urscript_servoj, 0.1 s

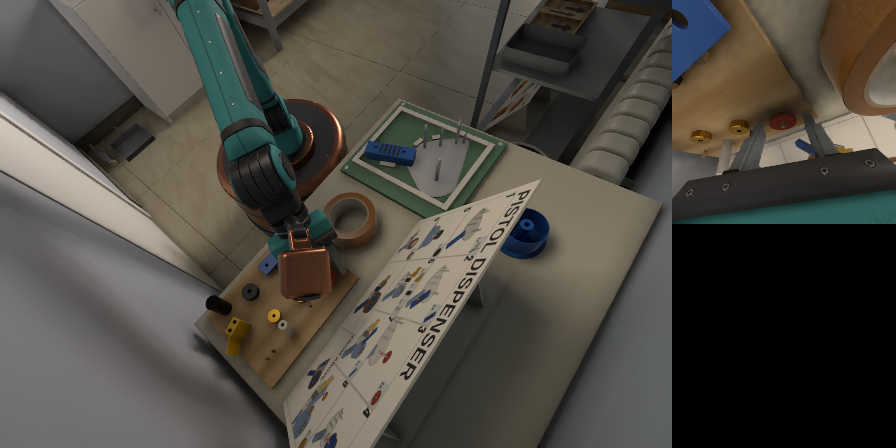R joints 30 8 102 10 37 -18, 747 -374 31, 51 -18 -84, 32 95 0, 54. Camera 972 -441 605, -43 25 -87, 75 63 -19
servoj([0.5300, 0.1430, 1.7866, 0.1796, 0.6512, -0.3166])
rq_move(130)

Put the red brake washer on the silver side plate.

servoj([0.5293, 0.1436, 1.7868, 0.1793, 0.6517, -0.3155])
rq_move(223)
